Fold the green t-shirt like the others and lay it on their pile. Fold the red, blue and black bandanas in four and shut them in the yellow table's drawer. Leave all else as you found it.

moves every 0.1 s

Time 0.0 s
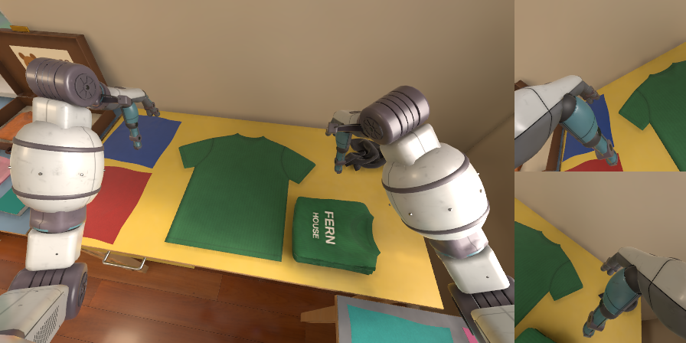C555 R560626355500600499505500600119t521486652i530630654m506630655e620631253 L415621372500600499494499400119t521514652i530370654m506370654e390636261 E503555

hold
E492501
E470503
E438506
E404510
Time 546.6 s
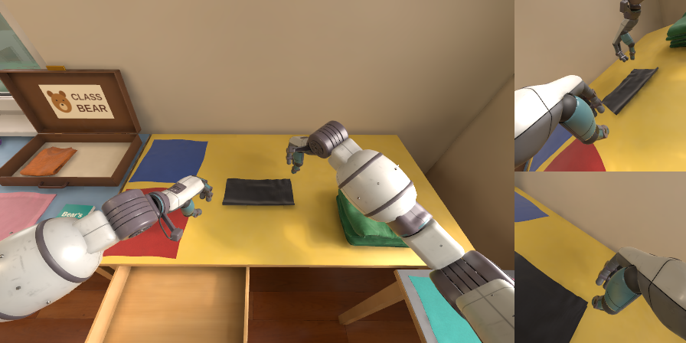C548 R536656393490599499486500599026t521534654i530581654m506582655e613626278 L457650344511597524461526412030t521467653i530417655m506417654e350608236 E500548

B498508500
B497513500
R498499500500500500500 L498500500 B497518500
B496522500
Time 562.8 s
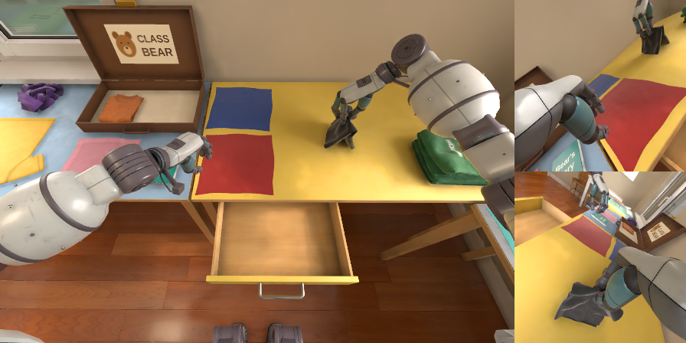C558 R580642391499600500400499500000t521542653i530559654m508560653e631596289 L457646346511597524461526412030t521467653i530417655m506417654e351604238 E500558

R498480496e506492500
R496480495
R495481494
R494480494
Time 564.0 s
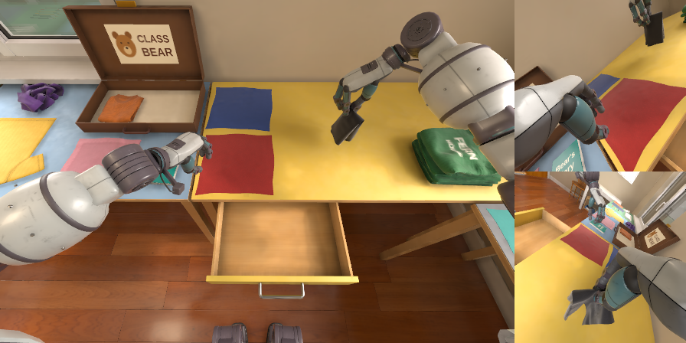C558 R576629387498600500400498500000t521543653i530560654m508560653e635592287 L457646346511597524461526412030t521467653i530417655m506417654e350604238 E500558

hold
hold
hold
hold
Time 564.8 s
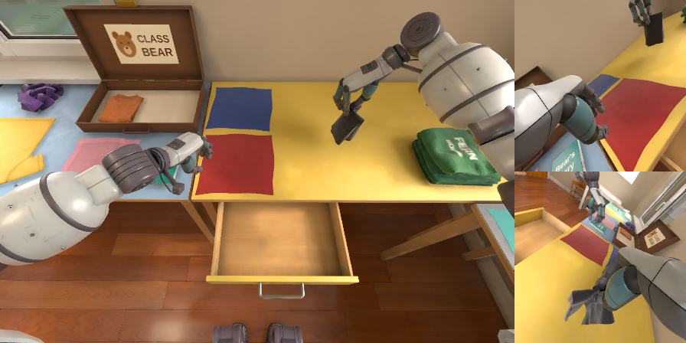C558 R576629387498600500400498500000t521543653i530560654m508560653e635592288 L457646346511597524461526412030t521467653i530417655m506417654e351604238 E500558

hold
hold
hold
hold
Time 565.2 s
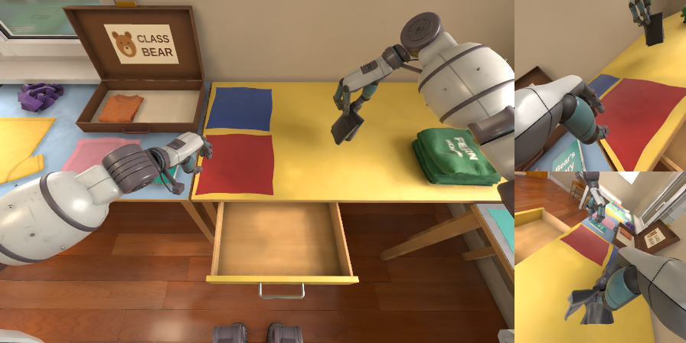C558 R576629387498600500400498500000t521543653i530560654m508560653e635592288 L457646346511597524461526412030t521467653i530417655m506417654e351604238 E500558

hold
hold
hold
hold
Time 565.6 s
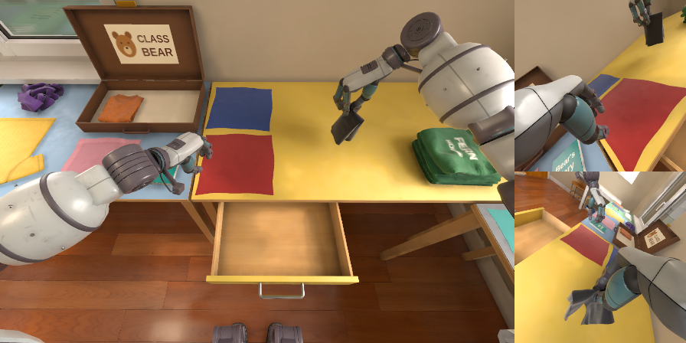C558 R576629387498600500400498500000t521543653i530560654m508560653e635592288 L457646346511597524461526412030t521467653i530417655m506417654e351604238 E500558

hold
hold
hold
hold
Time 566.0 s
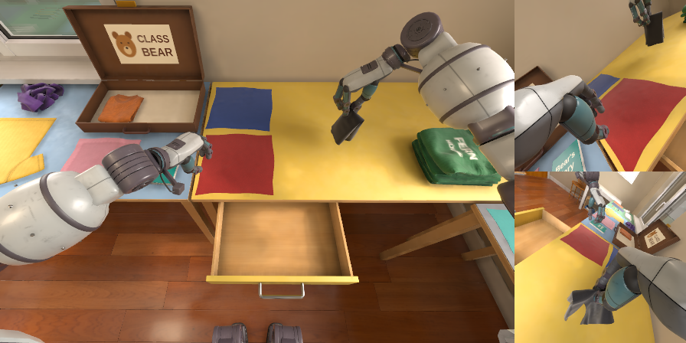C558 R576629387498600500400498500000t521543653i530560654m508560653e635592287 L457646346511597524461526412030t521467653i530417655m506417654e351604238 E500558

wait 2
R499500497
R494501484
R488502470
R485502461
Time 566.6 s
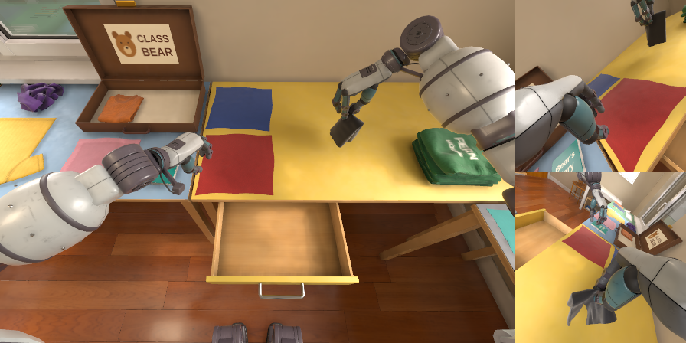C558 R574629381499600500400499500000t521543653i530560654m508559653e638594283 L457647346511597524461526412030t521467653i530417655m506417654e351604237 E500558

R485502459500500500500
R486504459e519500473
R486505459499500500500
R487504459
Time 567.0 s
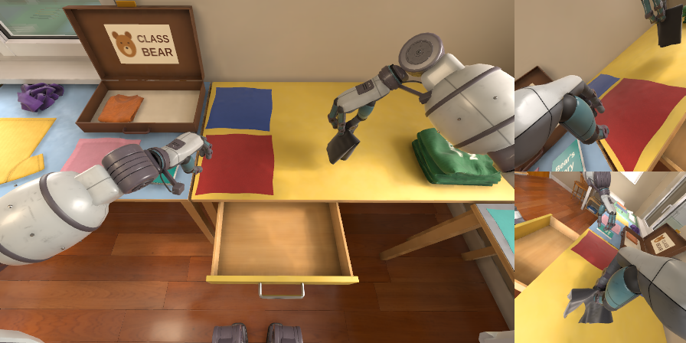C558 R568631365500600501400500500000t521543653i530560654m508559653e645594272 L457646346511597524461526412030t521467653i530417655m506417654e350604238 E500558

R488504459499500500500
R489505460
R489505459
R490505459
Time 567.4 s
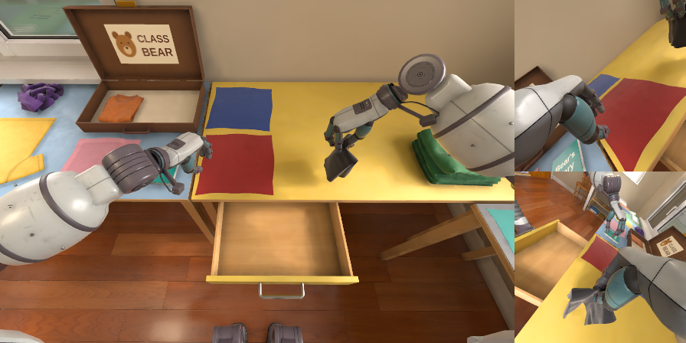C558 R563632348500600500400500500000t521543653i530560654m508559653e651594262 L457646346511597524461526412030t521467653i530417655m506417654e350604238 E500558

R491505458
R492505458
R492505458
R493505459500500500500
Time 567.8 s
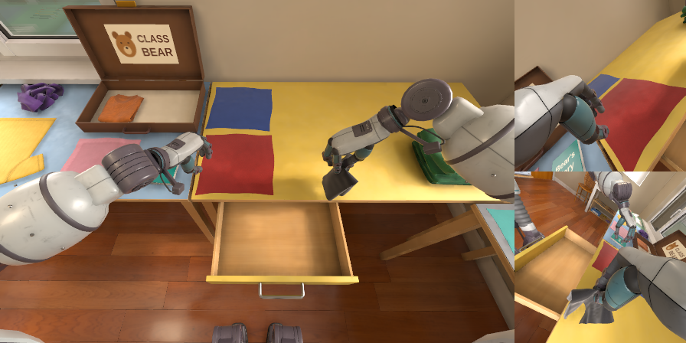C558 R560634331500600500400500500000t521543653i530560654m508559653e658590251 L457646346511597524461526412030t521467653i530417655m506417654e350604238 E500558

R493506458e515483475
R493507458
R493509459
R492515463
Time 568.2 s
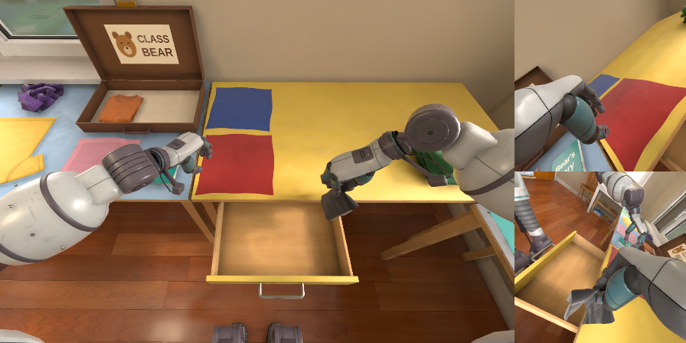C558 R557637315501600501400501500000t521543653i530560654m508559653e663584241 L457647346511597524461526412030t521467653i530417655m506417654e351604238 E500558

R491522468
R491531477499500499500
R493537485
R494541492500499498500
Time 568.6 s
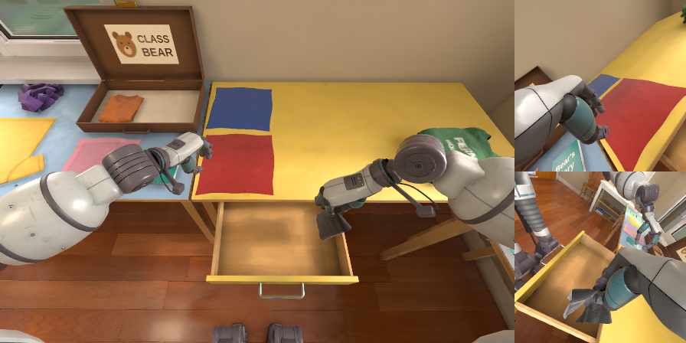C558 R554649304502600500400502500000t521543653i530560654m508559653e664586236 L457647346511597524461526412030t521467653i530417655m506417654e351604238 E500558

R495540495
R497532497500500499500
R498521498
R499510500
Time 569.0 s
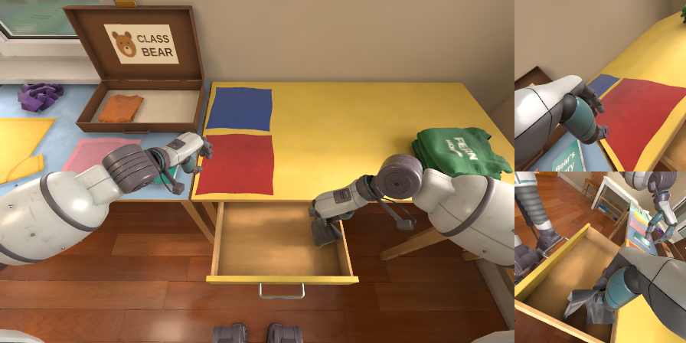C558 R552662303503600500400503500000t521543653i530560654m508559653e661592235 L457647346511597524461526412030t521467653i530417655m506417654e351604238 E500558

hold
hold
R500500500500500499500
hold
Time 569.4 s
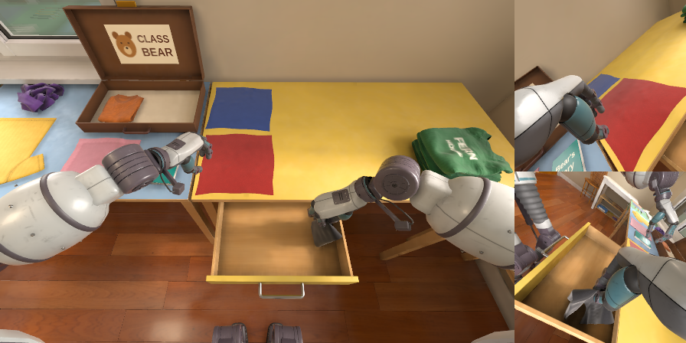C558 R552663303503600500400503500000t521543653i530560654m508559653e661593235 L457647346511597524461526412030t521467653i530417655m506417654e351604238 E500558

hold
hold
hold
hold
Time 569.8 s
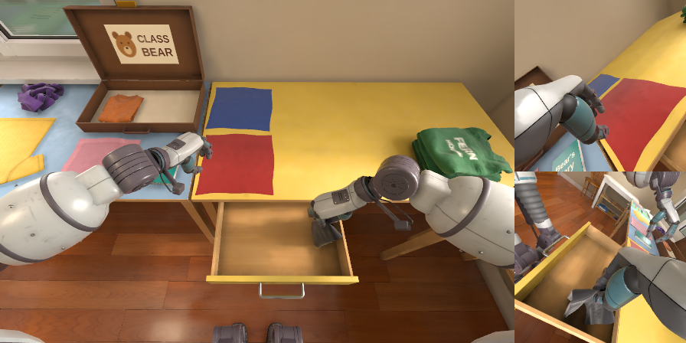C558 R552663303504600500400504500000t521543653i530560654m508559653e661593235 L457647346511597524461526412030t521467653i530417655m506417654e351604238 E500558

hold
hold
hold
hold
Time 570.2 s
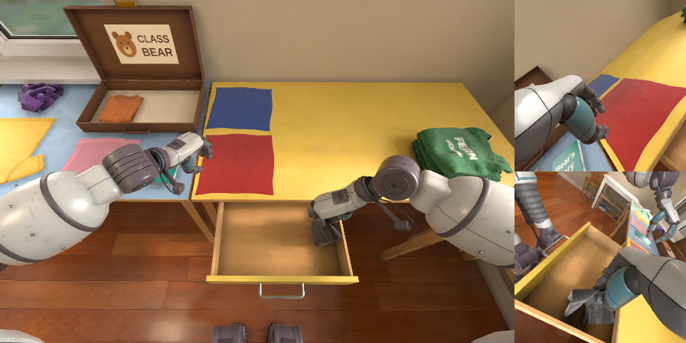C558 R552663303504600500400504500000t521543653i530560654m508559653e661593235 L457647346511597524461526412030t521467653i530417655m506417654e351604238 E500558

hold
hold
hold
hold
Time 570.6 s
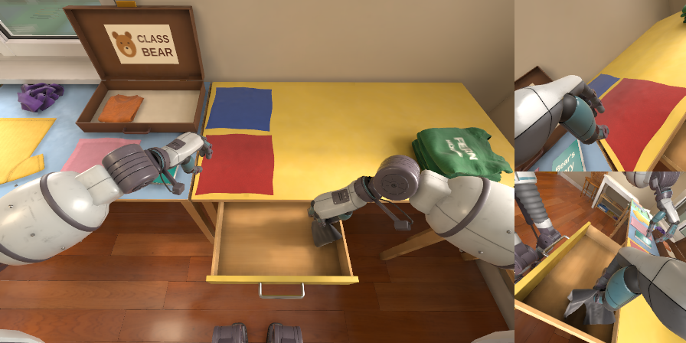C558 R552663303504600500400504500000t521543653i530560654m508559653e661593235 L457647346511597524461526412030t521467653i530417655m506417654e351604238 E500558

R497502500500500495500
R493504500500500490500
R490506500500500486500
R490506500500500486500
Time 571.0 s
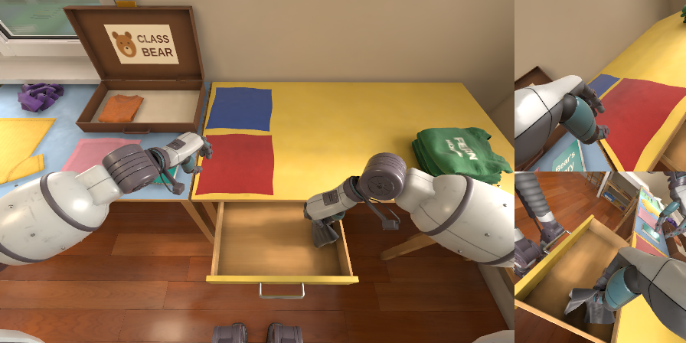C558 R550665303518598500402518500000t521543653i530560654m508559653e657598239 L457647346511597524461526412030t521467653i530417655m506417654e351604238 E500558

R490507500500500486500
R490508500500500487500
R488510501500500488500
R488511501500500491500
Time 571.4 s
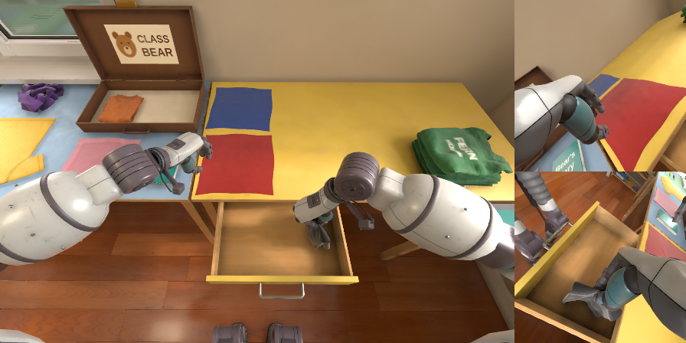C558 R547668303534594500406534499000t521543653i530560654m508559653e648608247 L457647346511597524461526412030t521467653i530417655m506417654e351604238 E500558

R487512501500500492500
R488512500500500493500
R488512500500500494500
R489512501501500494500
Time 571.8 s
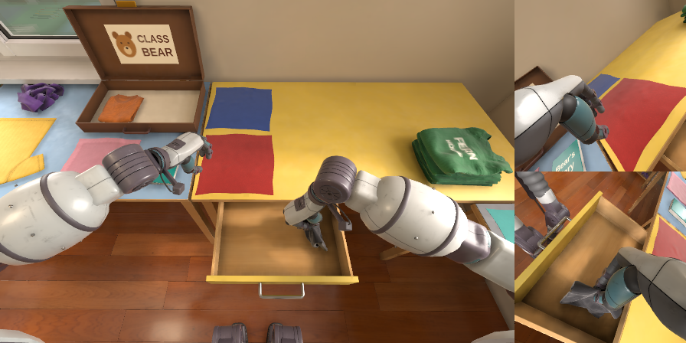C558 R542673303543590500410543499000t521543653i530560654m508559653e641615252 L457647346511597524461526412030t521467653i530417655m506417654e351604238 E500558

R488512502501500495500
R488512502500500495500
R489512503500500496500
R489512503500500496500
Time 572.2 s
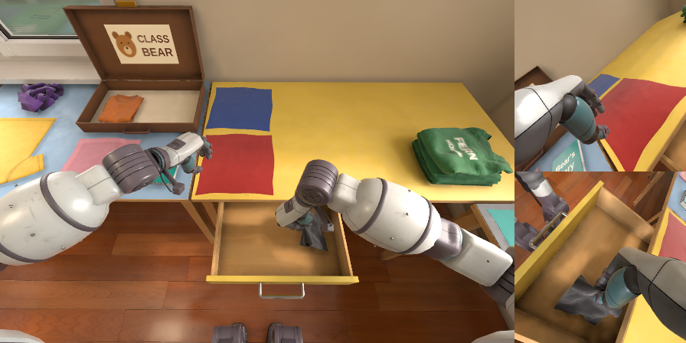C558 R538678304549587500413549500000t521543653i530560654m508559653e634620256 L457647346511597524461526412030t521467653i530417655m506417654e351604238 E500558

R489512503500500496500
R489511503500500496500
R488511503500500497500
R489511504500500497500
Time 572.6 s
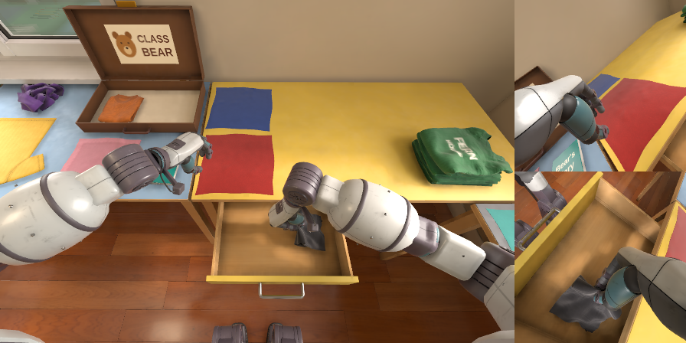C558 R534682305553585500415553500000t521543653i530560654m508559653e627625259 L457647346511597524461526412030t521467653i530417655m506417654e351604238 E500558

R488511504
R489511504501500498500
R488510505
R489510505500500499500
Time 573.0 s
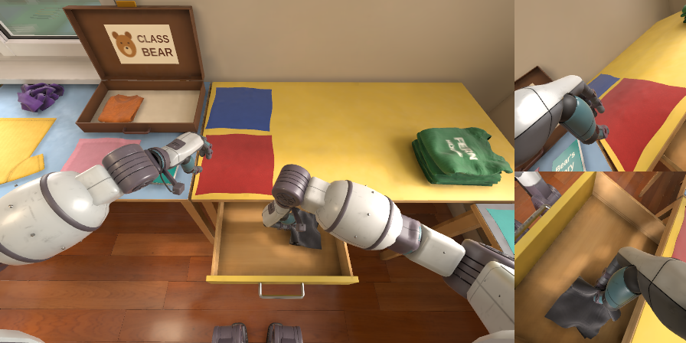C558 R529687307555583500417555500000t521543653i530560654m508559653e622628262 L457647346511597524461526412030t521467653i530417655m506417654e351604238 E500558

R491508504500500499500
R495505503
R497502501
hold
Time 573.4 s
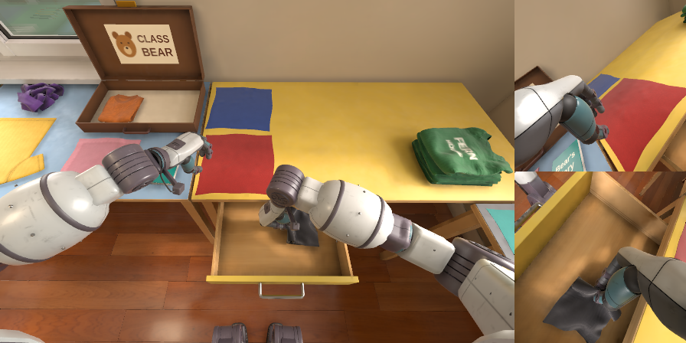C558 R527689308556583500417556500000t521543653i530560654m508559653e618630263 L457647346511597524461526412030t521467653i530417655m506417654e351604238 E500558

hold
hold
R499502501
R498504501
R496506501
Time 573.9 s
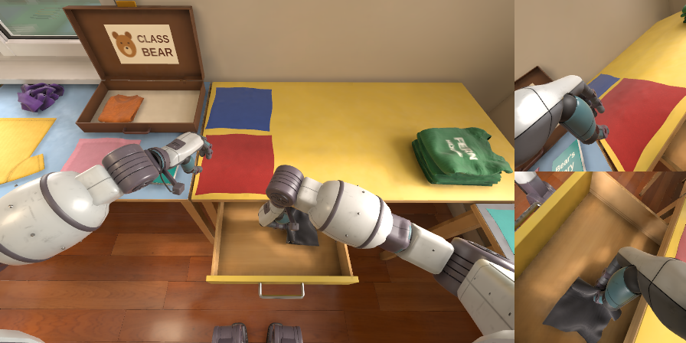C558 R527689308556583500417556500000t521543653i530560654m508559653e618630263 L457647346511597524461526412030t521467653i530417655m506417654e351604238 E500558

R496506501
hold
hold
hold
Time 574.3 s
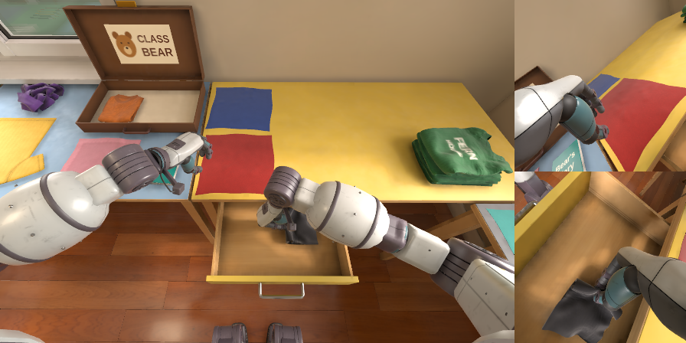C558 R526691309556583500417556500000t521543653i530560654m508560653e617631263 L457647346511597524461526412030t521467653i530417655m506417654e351604238 E500558

R499500500500500502500t505534486
R498501500500500504500t504524491i499489495m499500498
R497501500500500505500t502505497i499508500m498513501
R497501500500500505500t501491500i499519502m499521502
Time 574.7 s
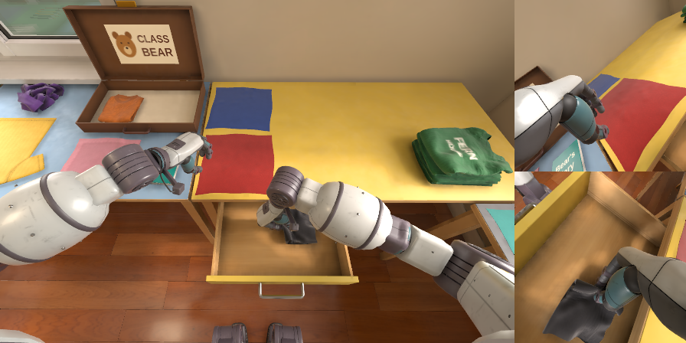C558 R524691309552586500414552500000t521546652i530565654m506566652e618630262 L457647346511597524461526412030t521467653i530417655m506417654e351604238 E500558

R496501500500500505500t501486501i500521500m499521502
R497502500500500505500t500486502i500519500m500519502
R496504499500500505500t500494501i500519500m499517503
R496505499499500505500t500499500i499518501m499516503
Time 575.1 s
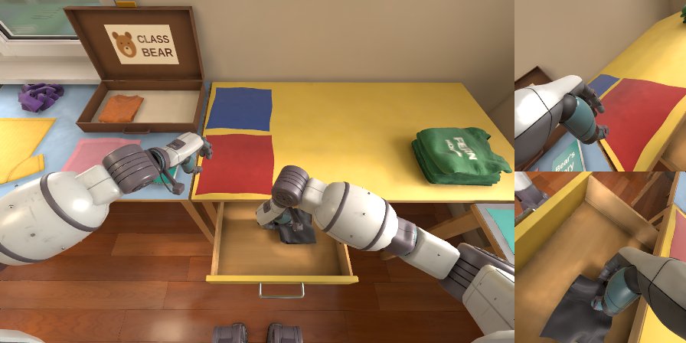C558 R523690309545589501411545500026t521532654i530578652m506579652e620630260 L457647346511597524461526412030t521467653i530417655m506417654e350604238 E500558

R496506499499499504500i499517502m499515504
R497507500500499504500m500514504
R497507500500500504500i500515503m500514504
R497507499499500504500i500516504m500514504
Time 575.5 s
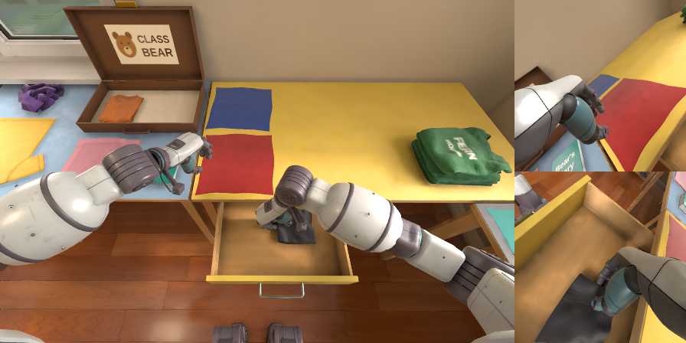C558 R521690309539592501408539500028t522532653i529581651m506582652e621630259 L457647346511597524461526412030t521467653i530417655m506417654e350604238 E500558

R497508499m499514505
R498508499500500501500i501517504m499514505
R498508499i501518504
Rm499514505
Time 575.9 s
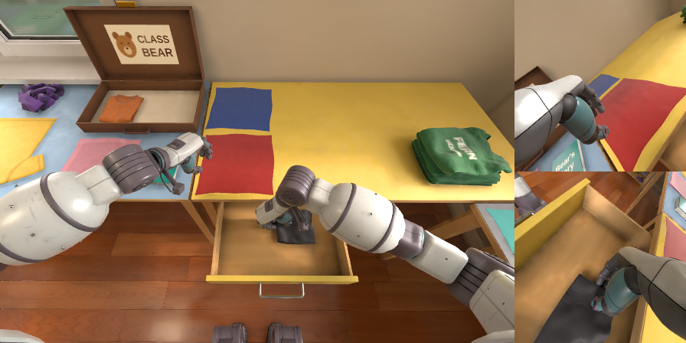C558 R521690309537593501407537500029t522532653i530580653m506583653e622630258 L457647346511597524461526412030t521467653i530417655m506417654e350604238 E500558

Ri501519504m499514505
Ri501520504
Ri501521504m499514505
Ri501521504
R496509499499500503500i501522504
R492509499499500509500i501523504
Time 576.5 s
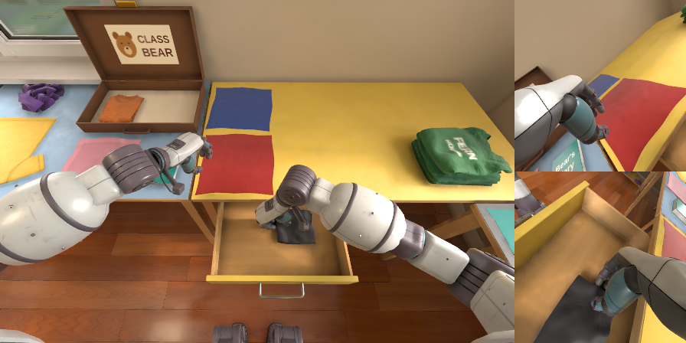C558 R520690309533594500406533500030t522532653i530581654m506584655e622629258 L457647346511597524461526412030t521467653i530417655m506417654e350604238 E500558

R489509499499500513500m500513504
R488509498500500514500i500523503
R488509498500500513500i500522502m500510503
R488509499500500512500m500508502
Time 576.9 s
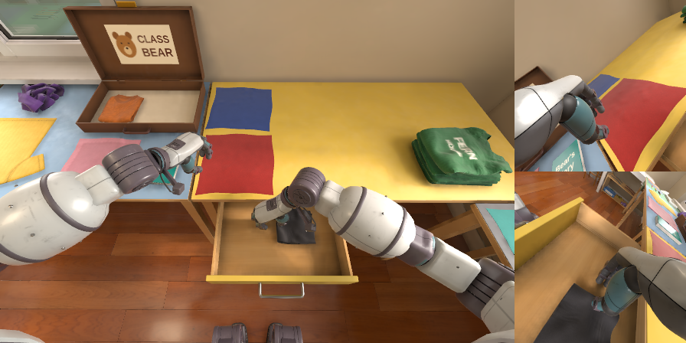C558 R515690309514599500401514500037t522532653i530589657m506590657e626629252 L457646346511597524461526412030t521467653i530417655m506417654e350604238 E500558

R487508499500500509500m500505502
R487507499500500506500i500513500m500502501
R486506499500500504500i500508499m499500500
R486504499500500503500i500502499m499499500
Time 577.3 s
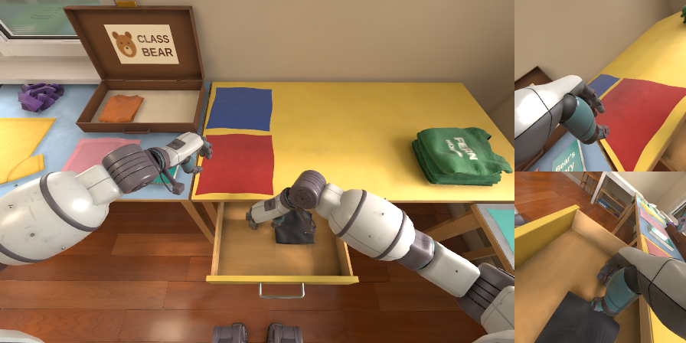C558 R509690309504600500400504499041t521532653i530598656m505589657e625630250 L457646346511597524461526412030t521467653i530417655m506417654e350604238 E500558

R487501499500500503500i500497499m500499499
R488498499500501503500i500494499m500498499
R490494500500501503500i500488499m500497499
R492490499i500489499m500496499
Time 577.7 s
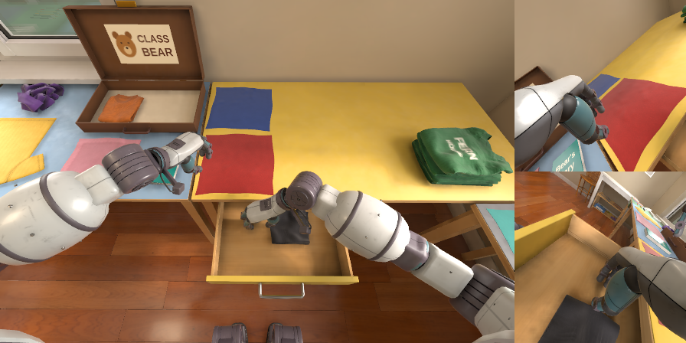C558 R505689309500600500400500500035t521532653i530589655m505586656e623632249 L457646346511597524461526412030t521467653i530417655m506417654e351604238 E500558

R494488499501501500500i500492499m500496499
R495487498
R497487498500501500500i500498500
R497487498
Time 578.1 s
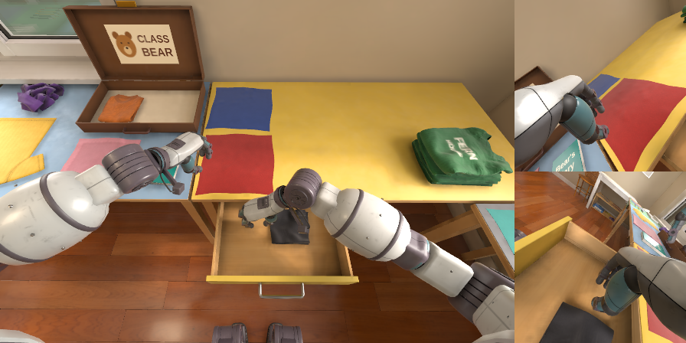C558 R503683308500600500400500502030t522532653i530584655m505583655e623632250 L457646346511597524461526412030t521467653i530417655m506417654e351604238 E500558

R498488498
R498487498500501500500
R499487498
R499487498
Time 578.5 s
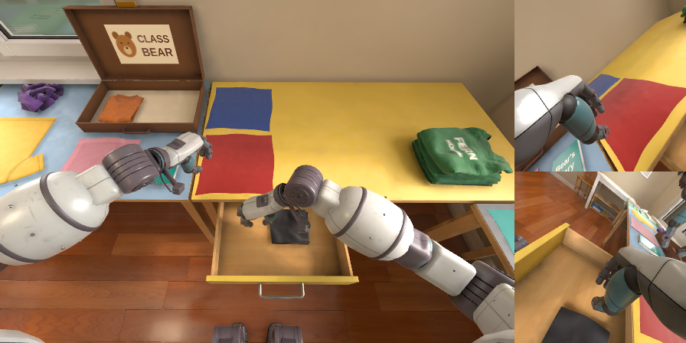C558 R502678307500600500400500503030t522532653i530583655m505583655e623632251 L457646346511597524461526412030t521467653i530417655m506417654e351604238 E500558

R500489499
R500492499
R500496500
hold
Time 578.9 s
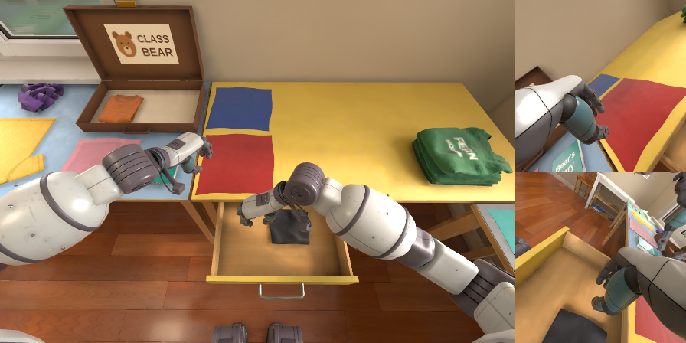C558 R502675307500600500400500503030t522532653i530583655m505583655e623631252 L457647346511597524461526412030t521467653i530417655m506417654e351604238 E500558

hold
hold
R501479500500505500500m500499500 L500503500498502501500
R502458502500509500500t500503499i500497499m500498499 L500506500495504502500t500496500i500503500m500501500
R503451505500513500500t500501500i500499500m500499500 L500507501494505503500t500499500i500501500
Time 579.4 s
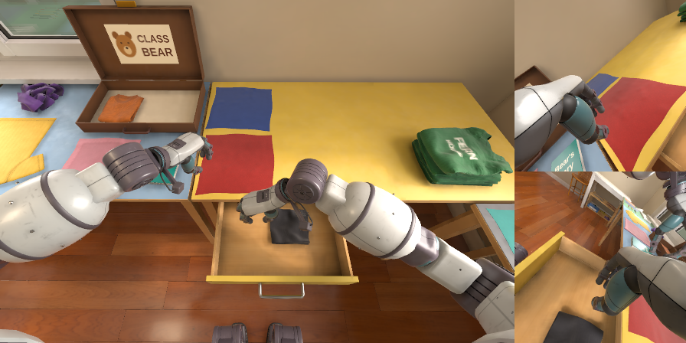C558 R503667307500600500400500509029t522533653i530582654m505582655e624630253 L457648346510597521459523412029t521466653i530418655m506417654e350603239 E500558

R504462508500515500500 L500507501494505503500t500497499i500502499
R504475514500517501500 L500507500495505503500t500501500i500499500
R504484521500519501500 L500506500496504502500
R504491529500519501500 L501506499497503502500
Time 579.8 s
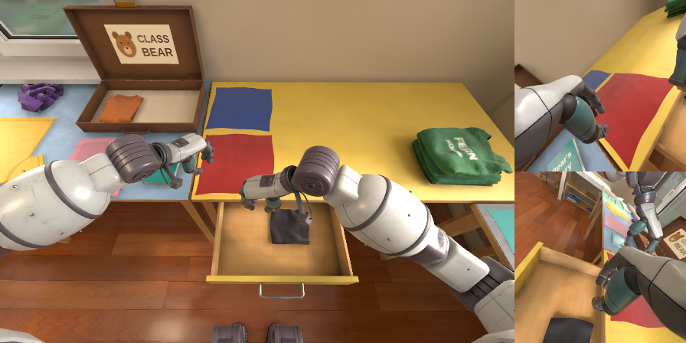C558 R504655313500600500405500531028t521533653i530582655m505582655e624630253 L457651346507599513452515414027t521465653i530418654m506417654e350601244 E500558

R504493535500519500500 L500505500497502502500
R504495539501519500500 L500506500497502502500
R503497539501520500500 L501507501497503501500
R502500537501520501500 L501509500497503501500
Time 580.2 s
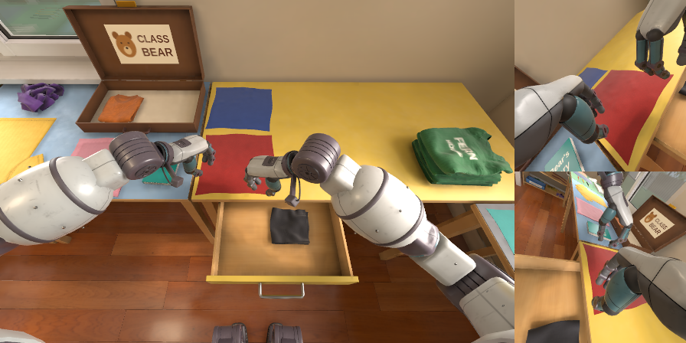C558 R506653327499600500417499556028t521533653i530582655m505582655e618633255 L457653345505599509449511415028t521466653i530418655m506417654e351601246 E500558

R500504534501520501500 L501510500496503502500
R500513532501519500500 L501515499496503503500
R500521530501518499500 L502518500496504503500
R500522524501515499500 L502517500497503502500
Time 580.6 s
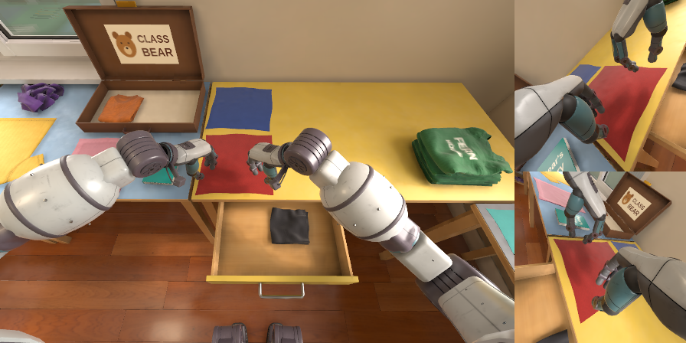C558 R506657341499600500435499576028t521533653i530582655m505582655e610638256 L458659345502600504445504417028t521466653i530418655m506417654e353603249 E500558

R499516516501510500500 L501511500498502501500
R500508508501505500500 L501505499
hold
R500501499 L500500500
